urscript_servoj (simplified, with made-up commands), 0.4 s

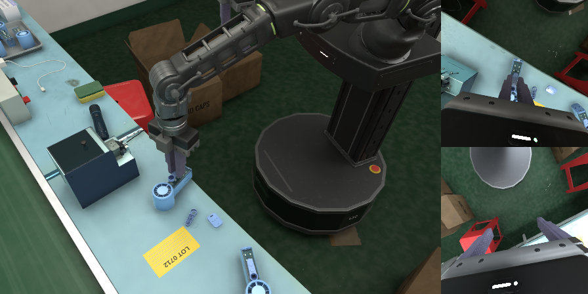R joints -49 33 -20 96 -7 64 35, 461 28 279, 0 0 -100, 0 100 0, 110. L joints -2 74 -16 38 -7 64 36, 704 228 74, 5 3 -100, -58 81 0, 14. Torso joints 519. Camera 808 761 746, -26 -62 -74, -92 38 0
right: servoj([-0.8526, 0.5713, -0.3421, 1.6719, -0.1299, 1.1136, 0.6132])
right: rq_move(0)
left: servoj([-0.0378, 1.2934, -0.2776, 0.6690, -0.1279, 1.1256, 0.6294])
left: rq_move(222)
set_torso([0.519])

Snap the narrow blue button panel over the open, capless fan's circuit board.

left: servoj([-0.0254, 1.3239, -0.2765, 0.6434, -0.1267, 1.1183, 0.6269])
left: rq_move(255)
